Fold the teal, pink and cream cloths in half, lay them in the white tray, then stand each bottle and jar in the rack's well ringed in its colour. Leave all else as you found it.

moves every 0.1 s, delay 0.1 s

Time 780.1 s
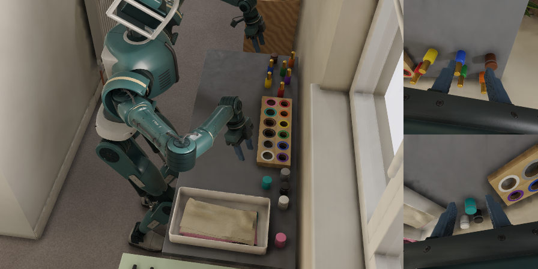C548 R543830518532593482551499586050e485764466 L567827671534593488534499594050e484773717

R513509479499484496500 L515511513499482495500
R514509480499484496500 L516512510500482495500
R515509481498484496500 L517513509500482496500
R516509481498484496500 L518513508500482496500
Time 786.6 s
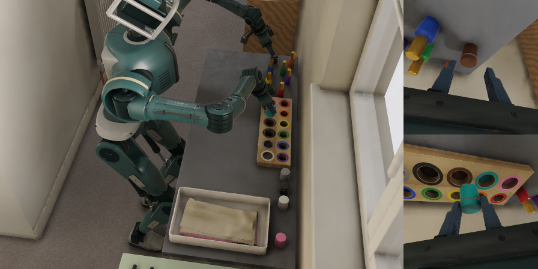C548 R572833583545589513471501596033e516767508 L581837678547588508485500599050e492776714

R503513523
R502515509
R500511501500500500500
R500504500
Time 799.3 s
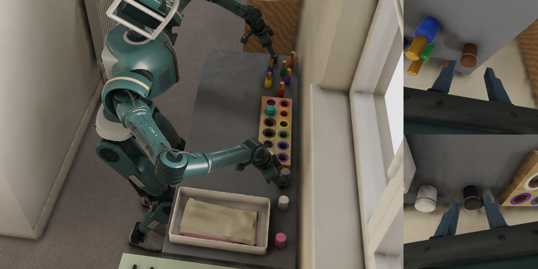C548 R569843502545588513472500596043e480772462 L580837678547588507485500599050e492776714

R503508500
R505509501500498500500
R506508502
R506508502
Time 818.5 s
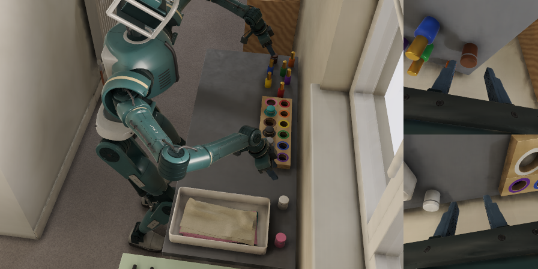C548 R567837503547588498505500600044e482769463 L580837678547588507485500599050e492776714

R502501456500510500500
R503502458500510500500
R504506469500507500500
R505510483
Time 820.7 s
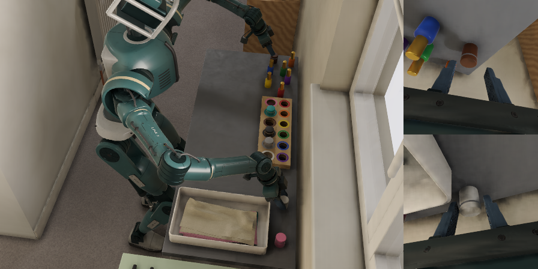C548 R573849481545589490521500598044e482774463 L580837678547588507485500599050e492776714

R500500500500500500460
hold
hold
hold
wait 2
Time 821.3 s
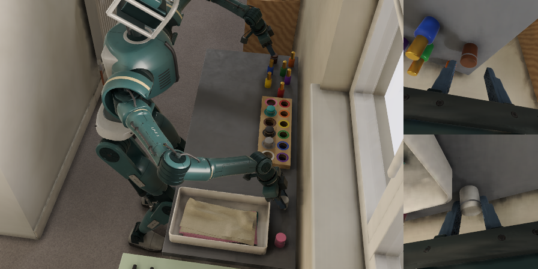C548 R573848481545589490521500598033e482774463 L580837678547588507485500599050e492776714

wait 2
R500494500
R500488500
R500479500
R499476502501500499500e496488498
R499476508501499499500
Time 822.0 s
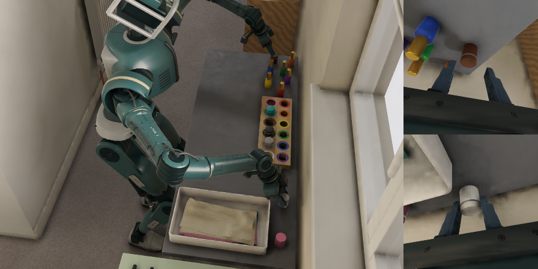C548 R573842481546588490521500598033e480771462 L580837678547588507485500599050e492776714

R497482515500497500500
R496490523500495500500
R496497527500494500500
R496500528500494500500
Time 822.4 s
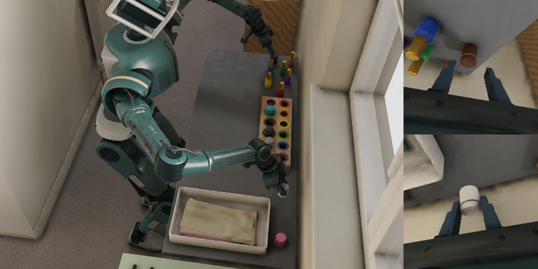C548 R572836489547588493516499599033e480768463 L580837678547588507485500599050e492776714

R495501528500494500500
R495500528500494500500
R495500529500494500500
R496500529500494500500
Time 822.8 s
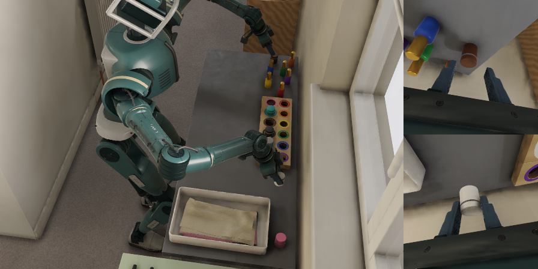C548 R570836501547588497507499600033e483768464 L580837678547588507485500599050e492776714

R496500529500494500500
R495500528500494500500
R495500528500494500500
R495500529500494500500e512496509
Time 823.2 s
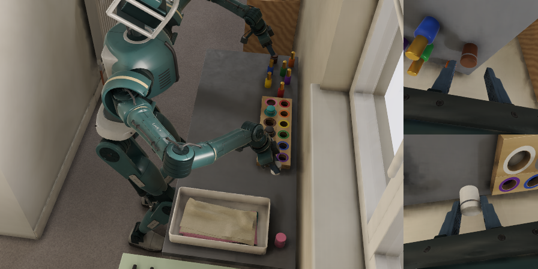C548 R569836511547588501499500600033e485768466 L581837678547588507485500599050e492776714

R495500528500494500500
R495500528500494500500
R495501528500494501500
R496502528500494500500
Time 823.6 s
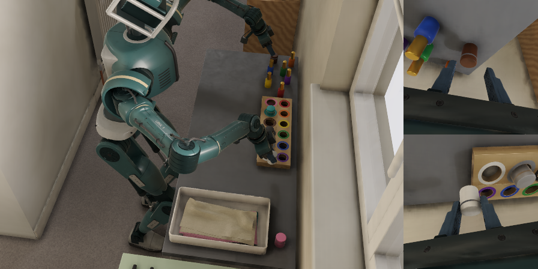C548 R566836524547588505491500600033e490767469 L580837678547588507485500599050e492775714

R496505525500495500500
R497509516501497500500
R499511507
R500508501500499500500
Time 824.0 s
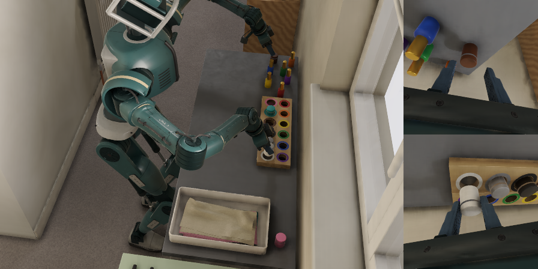C548 R565839534546588508484499599033e494769473 L580837678547588507485500599050e492775714

hold
hold
hold
R500501499
R500502499
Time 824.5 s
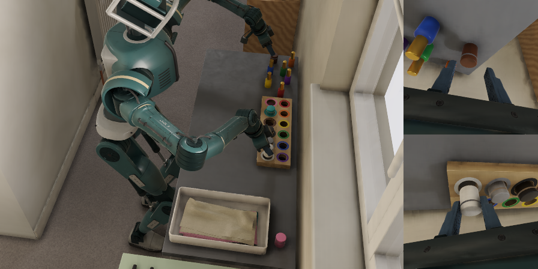C548 R565840534546588509483499599033e494770473 L580837678547588507485500599050e492775714

R500504499
R501505500
R501506500
R500506500
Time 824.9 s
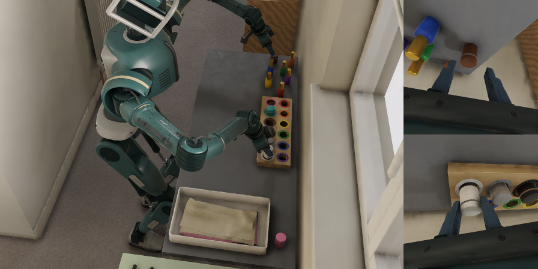C548 R565842534546588508483500599033e495771473 L580837678547588507485500599050e492775714

R499506500
R500505501
R500505500
R500505500
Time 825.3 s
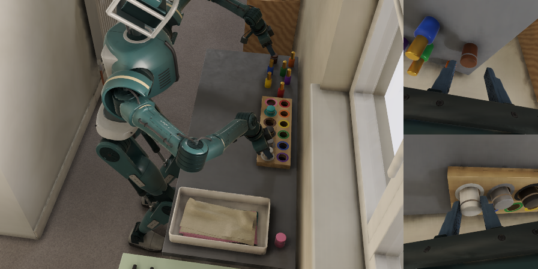C548 R565844534546588508483500599033e495772473 L580837678547588507485500599050e492775714

R500505500
R500505500
R500505500
R500505500
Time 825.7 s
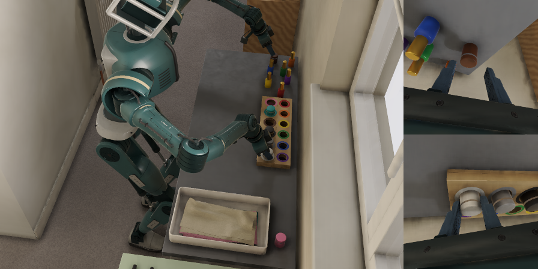C548 R565846534546588508483500599033e495773474 L580837678547588507485500599050e492775714

R500500500
hold
hold
hold
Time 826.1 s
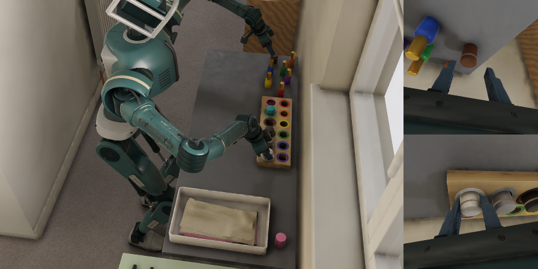C548 R565846534546588508483500599033e495773474 L580837678547588507485500599050e492775714

hold
hold
R500500500500500500514
R500500500500500500511
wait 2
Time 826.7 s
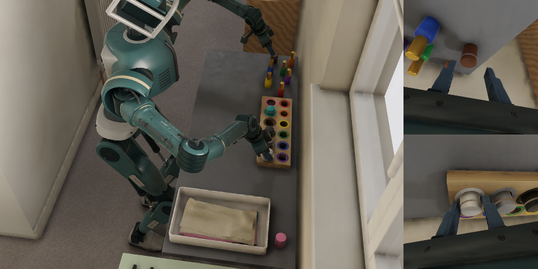C548 R565846534546588508483500599044e495773474 L580837678547588507485500599050e492775714

hold
hold
R497491499
R494483497500501500503
R493478486500503500500
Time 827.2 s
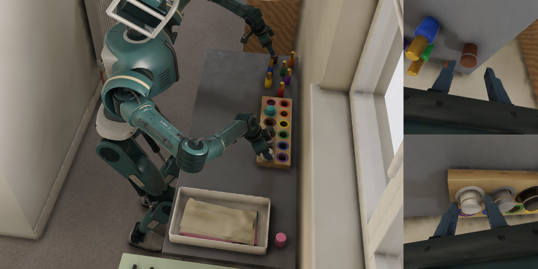C548 R564843533546588508483500599046e494771472 L581837678547588507485500599050e492775714

R494480473500505500500
R497488462500507500500
R499495457500508500500
R500499455500508500500
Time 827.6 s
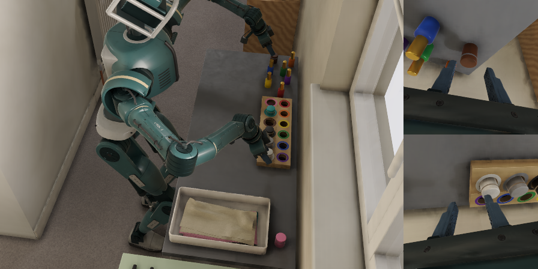C548 R562837521547588504491500600047e487769467 L580837678547588507485500599050e492775714

R500500455500508500500
R500500455500509500500
R500500454500509500500
R500500454500509500500e483498492
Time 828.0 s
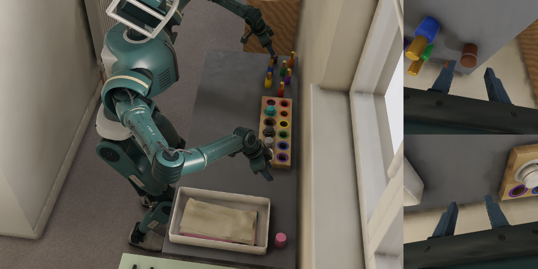C548 R562837499547588498505499600047e476769460 L580837678547588507485500599050e492775714

R500500455500509500500e484497493
R501499455500508500500
R500500455500508500500
R500499454500509500500
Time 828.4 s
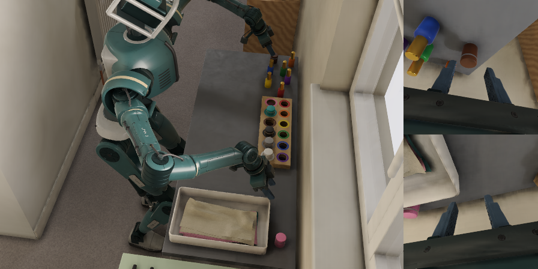C548 R562837480546588492518499598047e469769457 L581837678547588507485500599050e492776714

R500500455499509500500
R500500455499509500500
R500500455500509500500
R500500454500509500500
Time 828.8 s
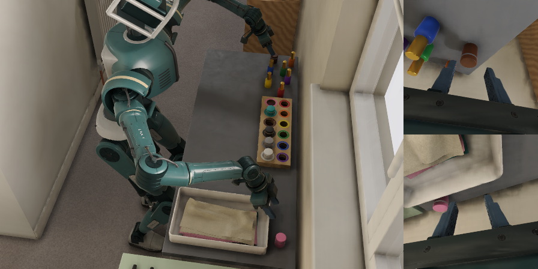C548 R562837461545588486531500595047e465770456 L581837678547588507485500599050e492776714

R501501457500508500500
R502506468500506500500
R503510481e506501501
R503508492e505500501
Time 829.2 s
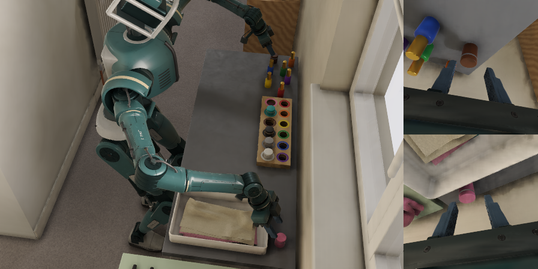C548 R563839447543588482539499592047e466771456 L580837678547588507485500599050e492775714

Re501500501
hold
hold
R501502499
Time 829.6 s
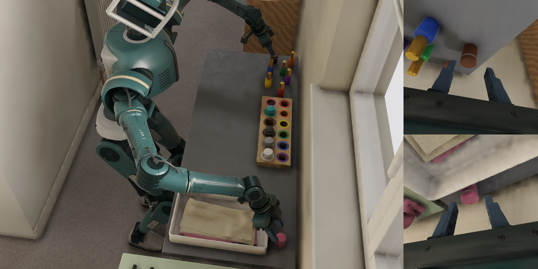C548 R563840446543588482538500592047e467771456 L580837678547588507485500599050e492775714

R502506499
R504510498
R505512498499500500500
R505513498
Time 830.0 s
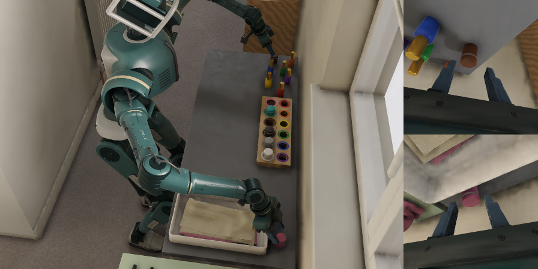C548 R565843445543588482538500592047e469772457 L580837678547588507485500599050e492775714

R505513498
R505511498
R504508498
hold
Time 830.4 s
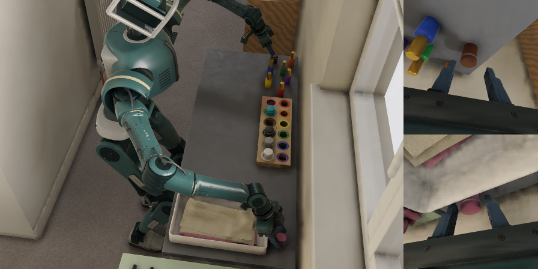C548 R566848445543588481538501592047e471774458 L580837678547588507485500599050e492775714

R501500500
hold
hold
R500500500500500500460
R500500500500500500460
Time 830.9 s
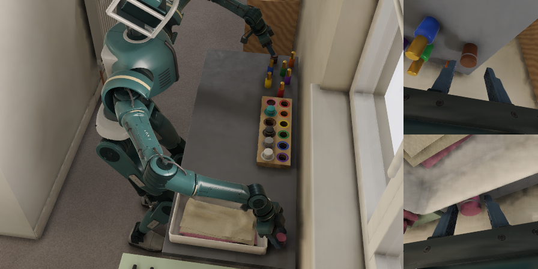C548 R567848444543588481538501592047e472774458 L580837678547588507485500599050e492775714

R500500500500500500460
R500500500500500500463
hold
hold
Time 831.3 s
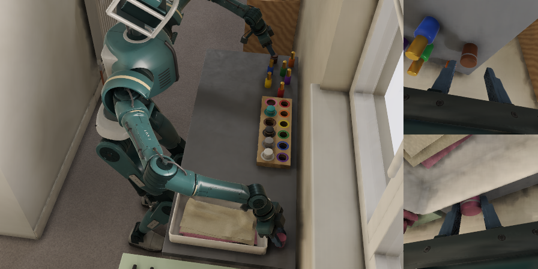C548 R567848444543588481539501592033e472774458 L580837678547588507485500599050e492775714

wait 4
R500495500
R500488500
R500479500
R499475500
R500473501501500500500
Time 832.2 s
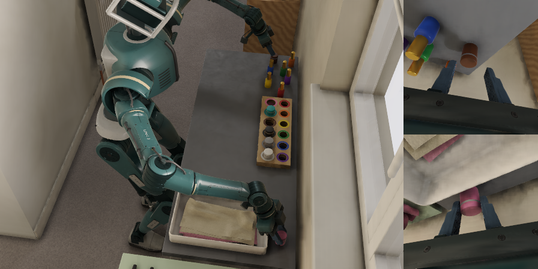C548 R567842444543588481538501592033e470772458 L580837678547588507485500599050e492775714

R500474503
R501479510500499500500
R501486519500498500500e498492500
R501493525500497500500e502492501
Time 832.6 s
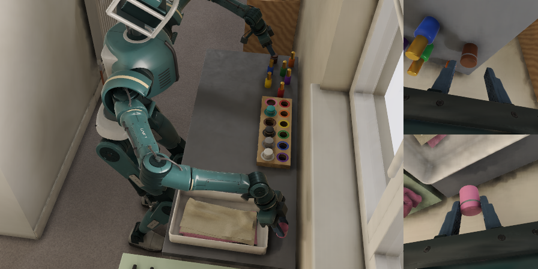C548 R567832448544588483538500593033e469769457 L580837678547588507485500599050e492775714

R501498527500497500500e503496501
R501500527500497500500
R502500528500497500500
R502501528500497500500
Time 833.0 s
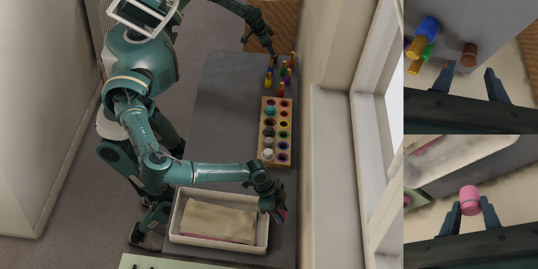C548 R567831459544588484534500594033e470767458 L580837678547588507485500599050e492775714

R502501528501497500500
R501500528501496500500
R501500528500496500500
R501500528500497500500
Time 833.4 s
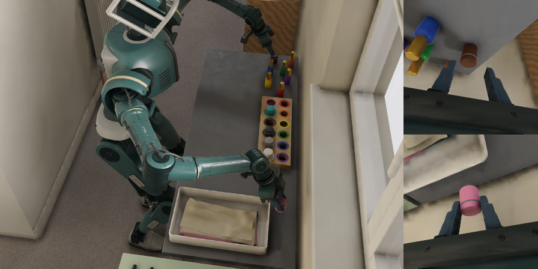C548 R568831471545588487529499596033e472767459 L580837678547588507485500599050e492775714

R502500528500497500500
R502500527500497500500
R501500528500497500500
R501500528500497500500
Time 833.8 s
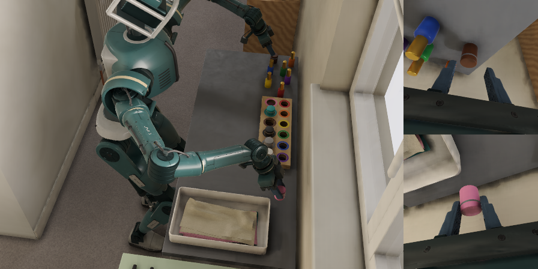C548 R569831483546588489525500597033e476767460 L580837678547588507485500599050e492775714

R502500528500497500500e511496506
R502500527500497500500e512494507
R501499527500497500500e512497507
R501500528500496501500e513499508
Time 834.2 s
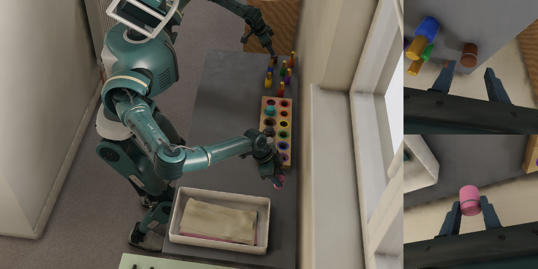C548 R569831493546588490521500598033e480766462 L581837678547588507485500599050e492775714

R501500528500496500500
R501500527500497500500
R501500528500497500500
R502500528500497500500
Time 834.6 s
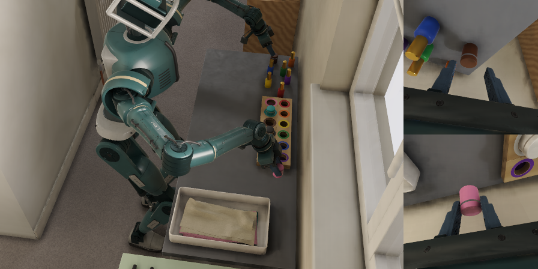C548 R570831506546588493516500599033e486765467 L580837678547588507485500599050e492775714

R502500528500497500500
R501500527500497500500
R501500526500497500500
R501500516
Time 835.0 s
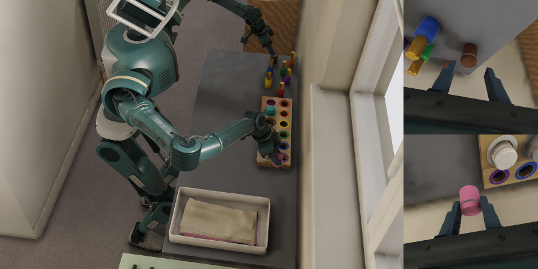C548 R570831517547588495512500599033e491765470 L581837678547588507485500599050e492775714

R500500506
hold
hold
R501500511500498500500
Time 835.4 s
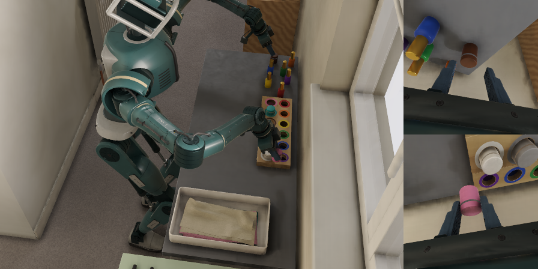C548 R571831521547588495510500599033e493765472 L580837678547588507485500599050e492775714

R502500522500497500500
R502500528500497500500
R501500528500497500500
R501500528500497500500
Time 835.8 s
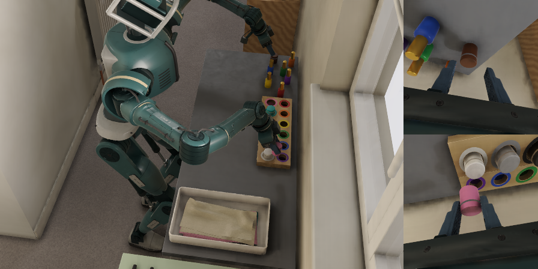C548 R571831531547588497506500600033e498766477 L580837678547588507485500599050e492775714

R501499528500497500500
R502499528500497500500
R501500527500497500500e513497517
R501501527500497500500
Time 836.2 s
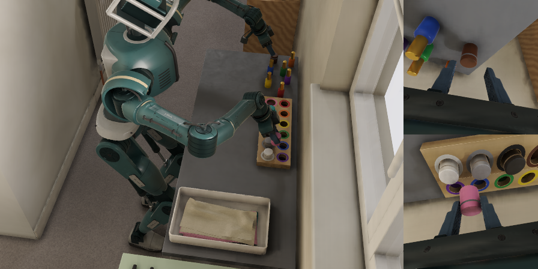C548 R572831543547588499501500600033e504765484 L581837678547588507485500599050e492775714

R501500527500496500500
R502500528
R502500528500497500500
R501500528500497500500
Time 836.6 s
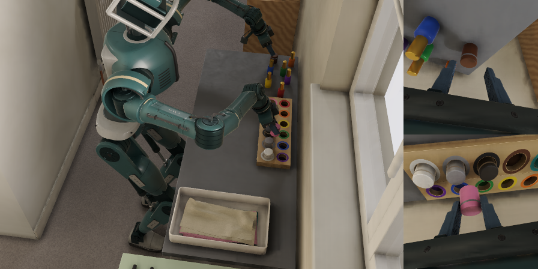C548 R573831555547588501497500600033e509765492 L580837678547588507485500599050e492775714

R501500528501496500500
R501500528501496500500
R501500528500497499500
R502499528500497499500
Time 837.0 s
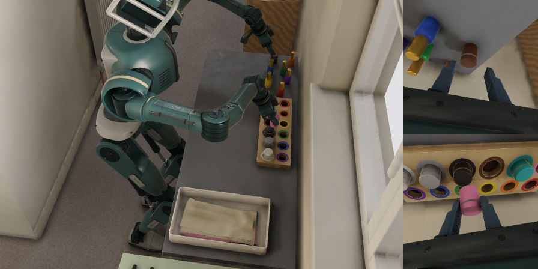C548 R573832567547588504492500600033e513766500 L580837678547588507485500599050e492775714

R502499528500497500500
R501500527500497500500
R501500527500497500500
R501500528500497500500
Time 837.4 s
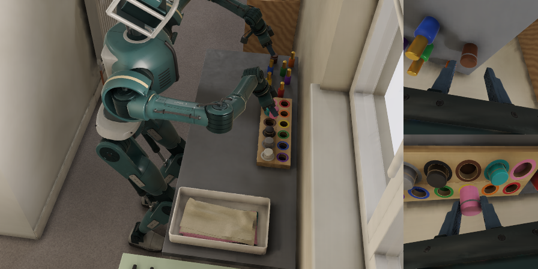C548 R574831579547588506488500599033e516767509 L580837678547588507485500599050e492775714

R501500528500497500500
R501500528500496500500
R502499528500496500500
R502500528500497500500
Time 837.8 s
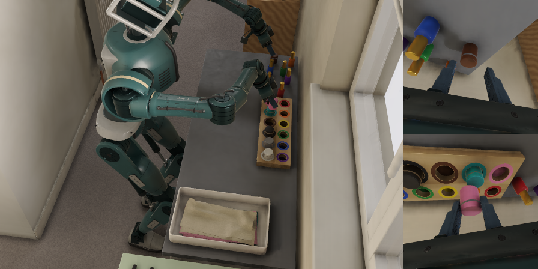C548 R574831591546589508482500598033e518768519 L580837678547588507485500599050e492775714

R501500527500497499500
R501501527501497499500
R502503526501497500500
R501511521500498500500
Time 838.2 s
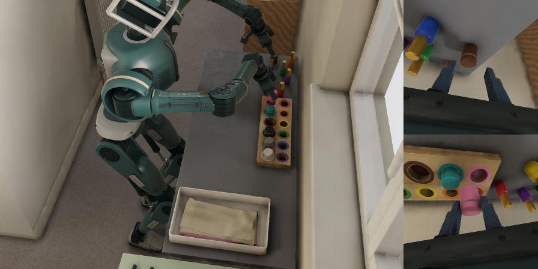C548 R575832602546588511478499598033e519769529 L580837678547588507485500599050e492775714

R501518513500498500500
R500519506
R500514501
R500508500
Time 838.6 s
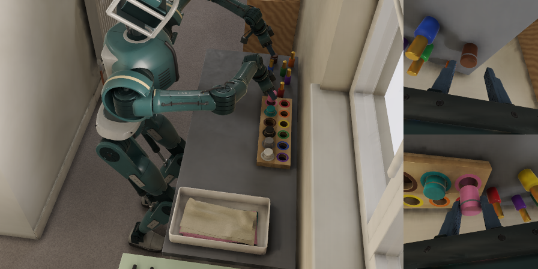C548 R575839606545588512477499597033e519773533 L581837678547588507485500599050e492775714

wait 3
R500500500
R500501500
R500503500
R500504501
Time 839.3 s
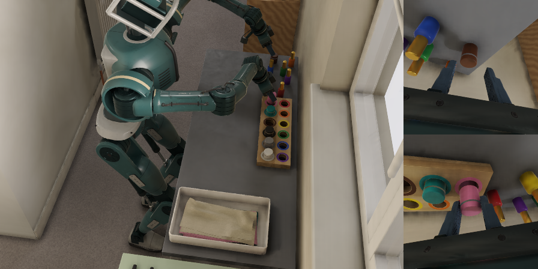C548 R575840606545588511477499597033e519774533 L580837678547588507485500599050e492775714

R500505501
R500505500
R500505499
R500505499
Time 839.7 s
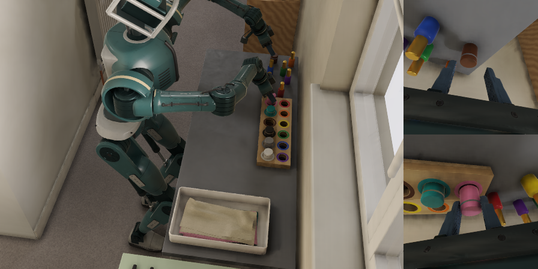C548 R575842606545588511477499597033e519775534 L580837678547588507485500599050e492775714

R500505500
R500505500
R500505500
R500505500
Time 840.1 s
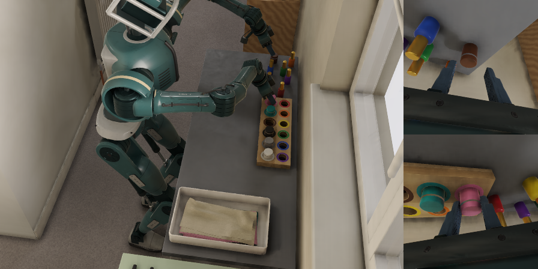C548 R575844606545588511477499597033e519777534 L580837678547588507485500599050e492775714

R500505500
R500505500
R500505500
R500507500
